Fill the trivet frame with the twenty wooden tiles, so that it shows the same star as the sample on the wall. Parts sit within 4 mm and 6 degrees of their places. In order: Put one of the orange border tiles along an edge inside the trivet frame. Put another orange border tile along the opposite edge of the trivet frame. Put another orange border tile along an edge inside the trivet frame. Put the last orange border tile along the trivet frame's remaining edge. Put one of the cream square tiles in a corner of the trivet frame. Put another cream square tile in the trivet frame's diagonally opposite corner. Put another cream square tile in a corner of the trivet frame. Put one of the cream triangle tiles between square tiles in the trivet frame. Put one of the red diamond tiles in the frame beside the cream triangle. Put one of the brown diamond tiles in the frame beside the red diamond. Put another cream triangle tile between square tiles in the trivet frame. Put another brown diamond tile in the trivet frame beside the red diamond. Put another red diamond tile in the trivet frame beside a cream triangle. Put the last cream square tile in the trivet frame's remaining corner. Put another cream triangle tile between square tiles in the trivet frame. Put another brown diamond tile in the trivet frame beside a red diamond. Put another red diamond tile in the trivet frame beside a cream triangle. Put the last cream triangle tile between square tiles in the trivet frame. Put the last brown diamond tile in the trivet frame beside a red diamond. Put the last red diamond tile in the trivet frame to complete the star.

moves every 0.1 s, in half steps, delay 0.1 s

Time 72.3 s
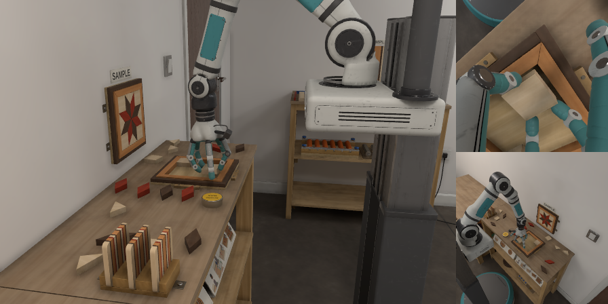C517 R485604544508600499402508520052t500466647i594470643m520527647r480528646l404469642e517447532

R499518508497500482500
R500514504497500490500
R502508500500500496500
R502502500500500498500
hold
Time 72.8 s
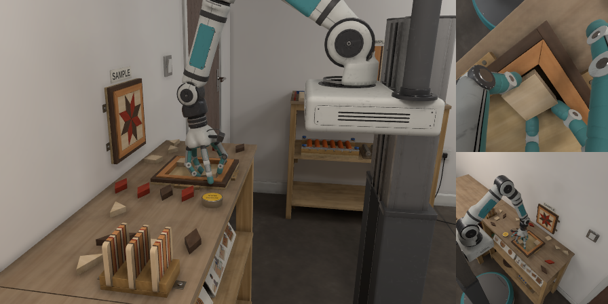C517 R484608545520598497404520520052t500466647i594470643m520527647r480528646l407469643e512454533

hold
Rt500505499m499496499r500497500
Rt500502500m500499500r500499500
Rt500499500m500501500r500501500
hold
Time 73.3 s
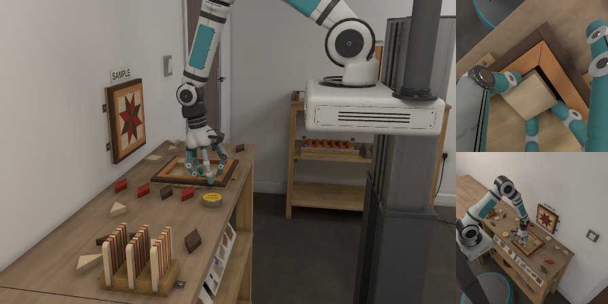C517 R484608545520598497404521520053t500465648i594470643m520528647r480528646l407469643e512454533

Rm501501500r499501500
Rt500499500r499501500
Rt500497500m503503500r498503500
Rr498502500
Rm504503500r499501500
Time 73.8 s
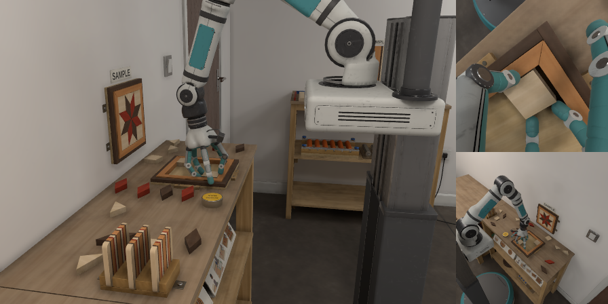C517 R485608545520598497404521520057t500463647i594470643m520529646r479530646l407469643e512454533

Rm504503500r500499499
R502498502500502500500r501499500
R505496510498514500500m504503501
R509494515498526500500
R513494511498532500500i507498496m500501500l493498496
R512496501500536500500t500500499i513496492m499499500r499501500l489497493
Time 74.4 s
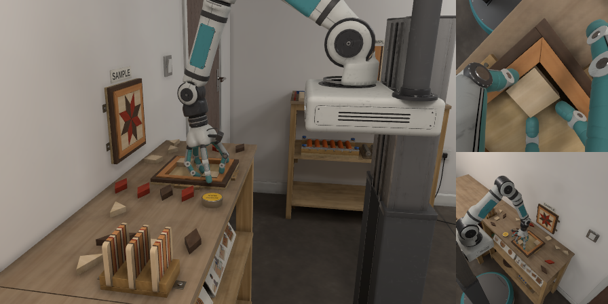C517 R485607547520598493408521532062t500461647i594470643m524533647r479530646l407469643e513453536

R510498493500536500500i513496491l488496492
R507498491500534500500i510496492l490497493
R503498492500534500500l493498495
R501498490500532500500l494498496
R503498484500520500500i504499497l495498496
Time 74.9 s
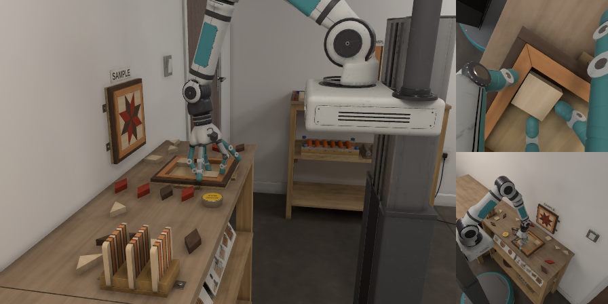C517 R487607545517598487423521560061t500461646i606465636m523532647r478531646l392465633e514453537

R507498478l496499497
R507500484i504499497
R504498496i504499496
R500496504i504499496r501499500
R499492510
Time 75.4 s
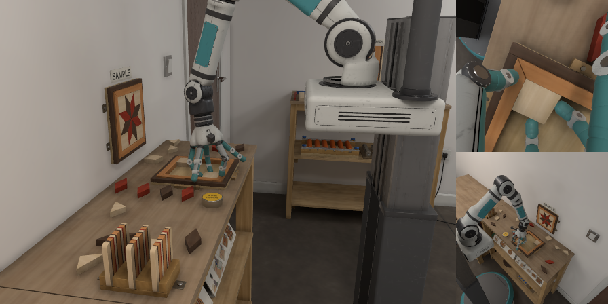C517 R487607542516598486427521565063t500461646i609465633m523532647r477532646l388464630e515452536

R499484510502500504500i502499498
R500476504507500508500
R504468500511500513500
R506466498513500517500i504499496
R504478498509500511500
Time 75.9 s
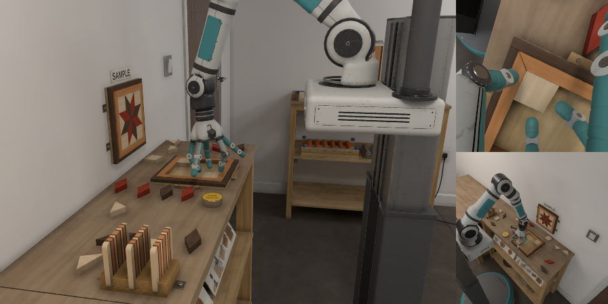C517 R487602543511599491426514565062t500461646i609465633m523532647r477531646l387464629e519447534

R502492498504500504500
hold
hold
hold
hold
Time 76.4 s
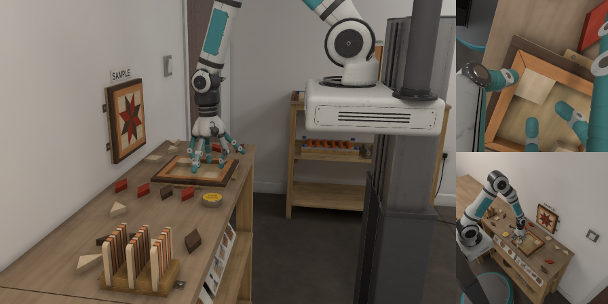C517 R487600543505600495425507566062t500461646i609465633m523532647r477531646l387464629e521444532

R502498502
R502500504
hold
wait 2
R499490482502498500500
R492482464
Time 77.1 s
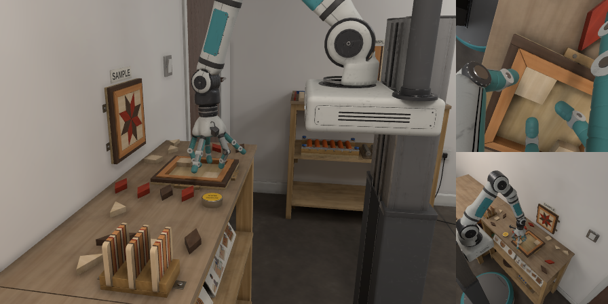C517 R487600543506600495425507566062t500461646i609465633m523532647r477531646l387464629e521443531

R484474443504496500500
R481468429508496499500
R478466417510494499500
R474466412510492497500
R472468408510492497500
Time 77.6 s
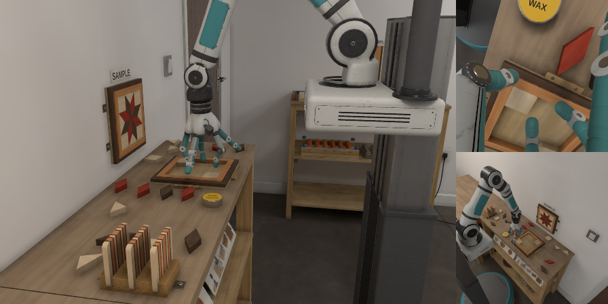C517 R482593527506600502423504563062t500461646i609465633m523532647r477531646l387464629e523439519

R474472408512492499500
R474474408512492499500
R474476408512490497500
R474478406512490499500
R474478406512492499500
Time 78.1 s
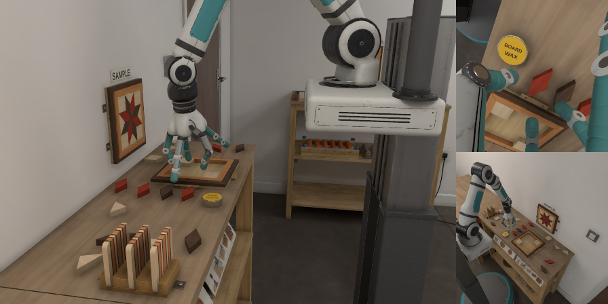C517 R474586502508599514418498557062t500461646i609465633m523532647r477531646l387464629e524438502

R474478406512492499500
R472478408512492499500
R474482408512492499500
R474490410510492499500
R479524423506494500500
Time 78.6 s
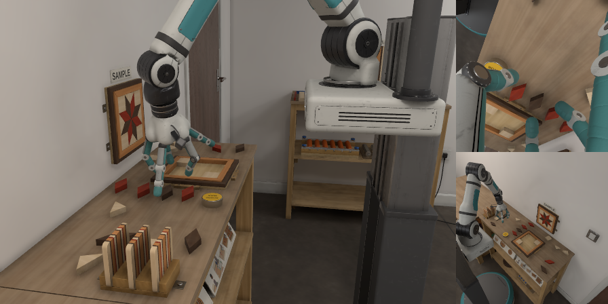C517 R466580474507596528413492549062t500461646i609465633m523532647r477531646l387464629e523445483

R484558441504496502500
R489574461
R494570476502498500500
R499556486
R499540492
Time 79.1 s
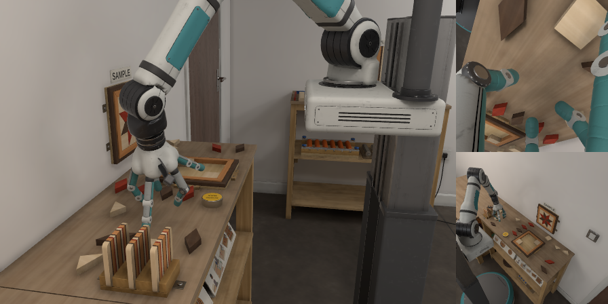C517 R462594461506594532412490546062t500461646i609465633m523532647r477531646l387464629e515457474

R500520498
R502506500
hold
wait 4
R500496502
hold
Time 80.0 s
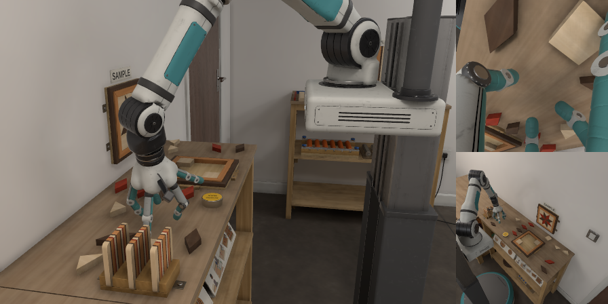C517 R462600460506595532412490546062t500461646i609465633m523532647r477531646l387464629e513461472

hold
hold
R504508500
R504518498
R502518498
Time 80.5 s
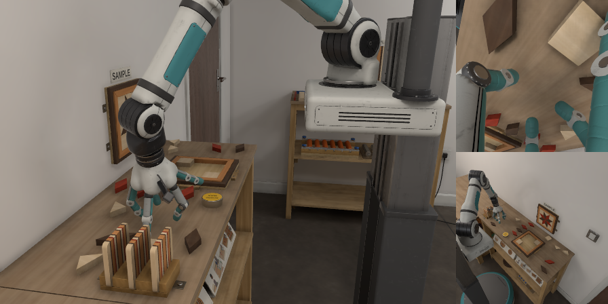C517 R462602459506595532412490546062t500461646i609465633m523532647r477531646l387464629e513462472

R502514502
R505506512
R505500520
R506496526
R506498528
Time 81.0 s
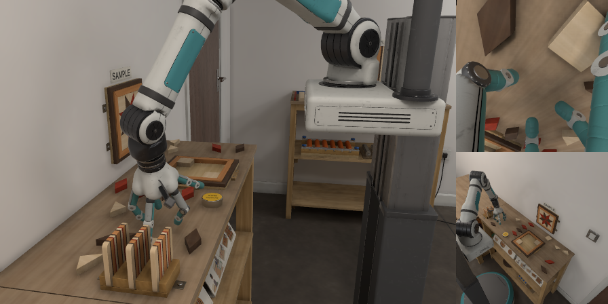C517 R462604462506595532412490546062t500461646i609465633m523532647r477531646l387464629e512464472

R505498518
R504494506
R502482498
R502474496
R502470498
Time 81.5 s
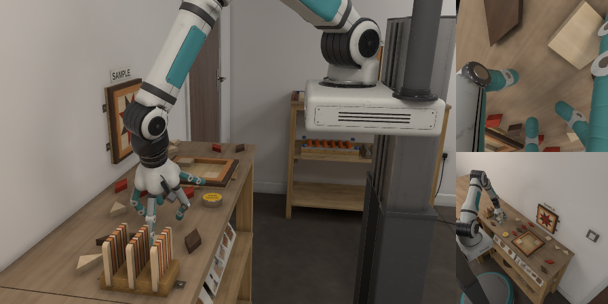C517 R462601464506595532412490546062t500461646i609465633m523532647r477531646l387464629e513461474

R502472502
R502482502
hold
hold
R502498502
R502496502500496502500t500499500m500501500r499501500
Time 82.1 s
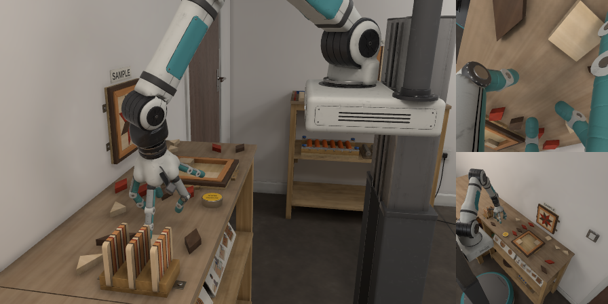C517 R462598464506595532412490546062t500461646i609465633m523532647r477531646l387464629e514458475

R502490498498484502500
R503484492494470500500t500499500
R501476486490452501500
R501472486488436499500
R501470484488424497500
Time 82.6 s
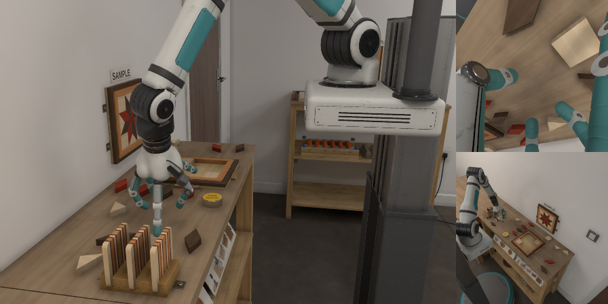C517 R462594461497596527402491520064t500460646i609465633m523532647r477532646l387464629e517454475

R499470484488416495500
R499472486487416493500
R499476488487422491500
R499476488489426491500
R499476488493426490500
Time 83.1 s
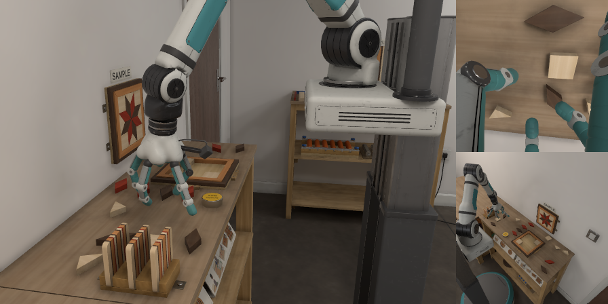C517 R461587456489599508418496443064t500460646i609465633m523533647r477532646l387464629e524445481

R499476486495426488500
R497474484495426486500
R497472482497424486500
R496470472497434490500
R495476460499452492500
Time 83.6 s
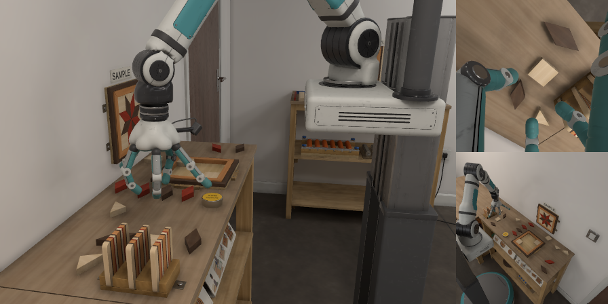C517 R460580450498600500471499404064t500460646i609465633m523533647r477532646l387464629e524444483

R496522464500472496500
R499580480500490498500
R500600494
R500590498
R502566498
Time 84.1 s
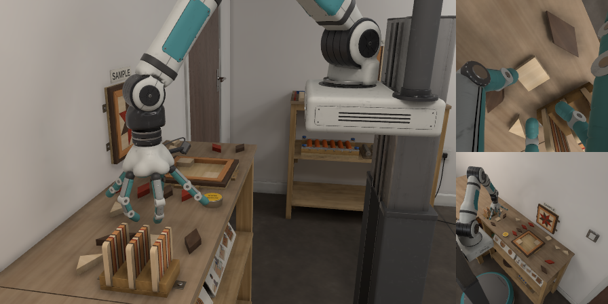C517 R458598445501600500483500401064t500460646i609465633m523533647r477532646l387464629e515456476

R504546500
R502524500
hold
R502498502
hold
hold
